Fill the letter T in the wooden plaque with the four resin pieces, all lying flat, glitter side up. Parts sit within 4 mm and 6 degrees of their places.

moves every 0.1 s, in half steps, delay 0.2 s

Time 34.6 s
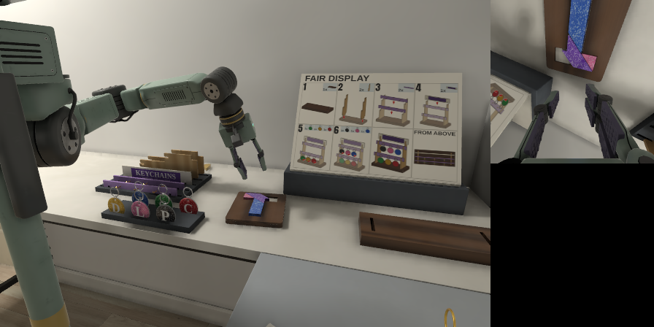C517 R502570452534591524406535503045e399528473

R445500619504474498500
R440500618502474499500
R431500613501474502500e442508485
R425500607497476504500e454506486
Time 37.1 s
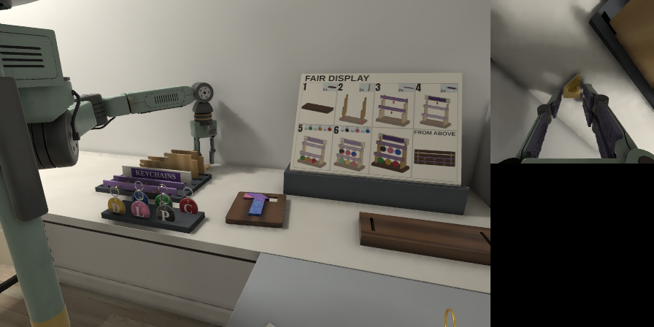C517 R460585516500600500413500451037e383533470

hold
R500500500501500502485
R500502500
hold
hold
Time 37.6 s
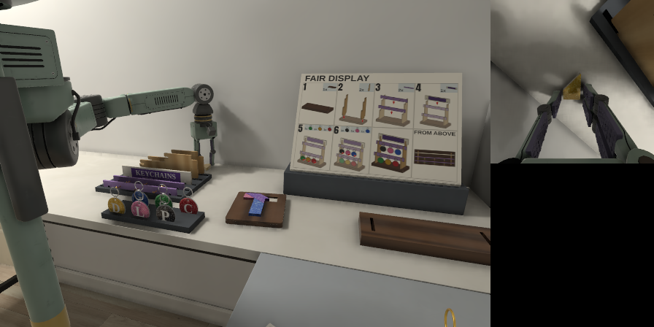C517 R461586516500600500413500451037e383533470

hold
hold
R501500502500500500493
R501500502500500500504
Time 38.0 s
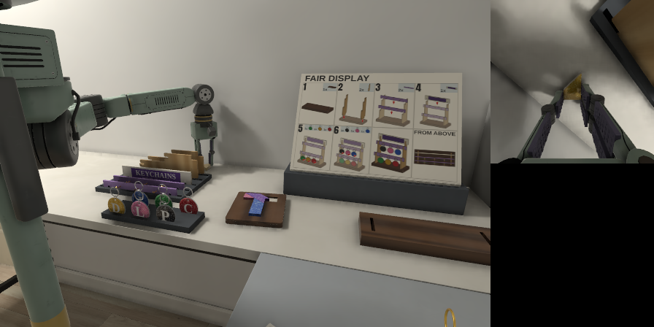C517 R460586516500600500413500451028e383533470

R500500500
hold
R500494500
R502484499500502500500
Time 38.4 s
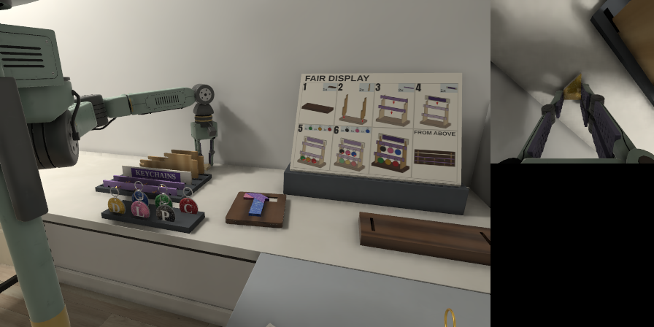C517 R461586516500600500413500451028e383533470

R506470490500508500500
R516458478500518500500
R529460460500532500500
R542474442500546500500
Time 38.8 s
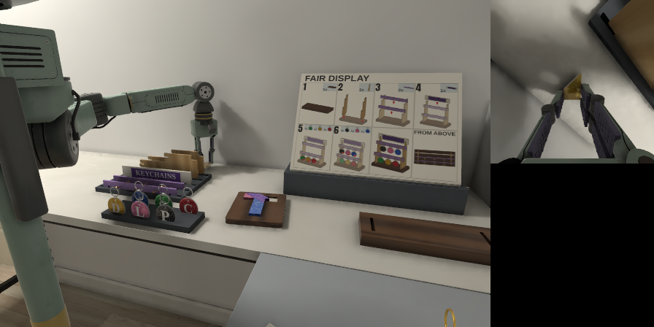C517 R461583515500600500412500453028e383531470

R555490424502562499500
R566496406502576499500
R574498396503584501500e539506509
R578500391501588502500
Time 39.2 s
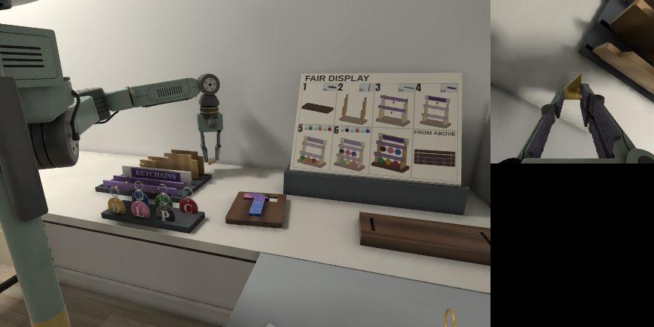C517 R467577506500600501403500476028e385528471

R580502390501590502500
R576504392501588502500
R577500389501588502500
R577500389502588504500
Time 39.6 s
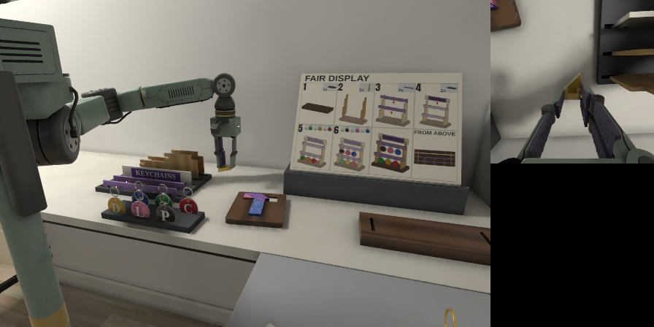C517 R485577482500600503410499543028e395529473

R577500392502588504500
R577500392502588504500e593502492
R572500397501584502500
R566500406501574502500
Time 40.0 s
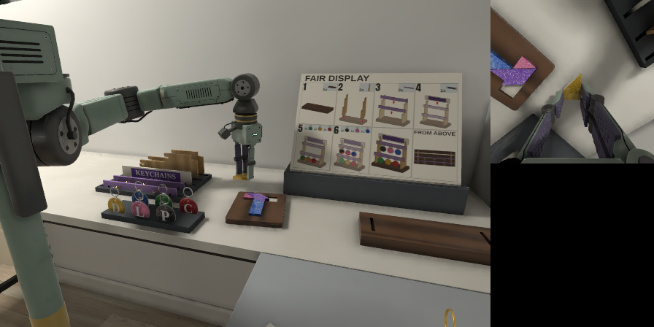C517 R500577460500600505453496588028e412527473

R552500427501560502500
R537500446501544502500
R525504466502530499500
R515508481500516500500
